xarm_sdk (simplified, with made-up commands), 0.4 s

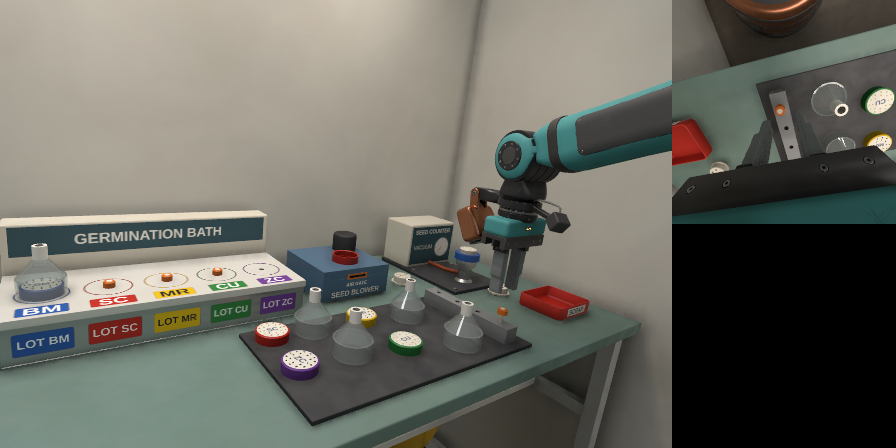R 530 -97 110, 0 1 -100, 4 100 1, 34. Base. Camera 139 581 354, 78 -59 -22, -58 -81 9
arm.set_servo_cartesian([530.3, -97.4, 110.3, 179.7, 0.0, 177.6])
arm.set_gripper_position(261)
base.move(0.0, 0.0, 0.0)

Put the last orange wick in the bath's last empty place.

arm.set_servo_cartesian([526.0, -103.3, 101.2, 180.0, -0.1, 177.6])
base.move(-0.1, 0.0, 0.0)
